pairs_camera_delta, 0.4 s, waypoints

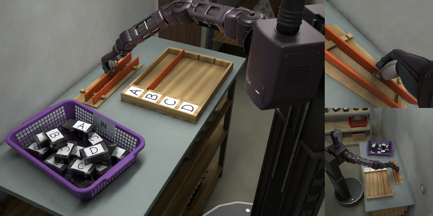R -229 -152 1637, 0 79 61, -91 -26 33, 1, tips 13 32 104, 18 46 106, 4 46 104, -10 47 102, -23 48 92. Base. Camera 924, 1 -79 -61

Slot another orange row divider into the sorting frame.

position x=+16 y=-34 z=-26 grip=-1 thumb thumb_x=+0 thumb_y=+9 thumb_z=-3 index index_x=-1 index_y=-5 index_z=-2 middle middle_x=+0 middle_y=-3 middle_z=-1 ring ring_x=+0 ring_y=+0 ring_z=+0 little little_x=+0 little_y=+0 little_z=+0 | base forward=+0 left=+0 turn_left=+0.0
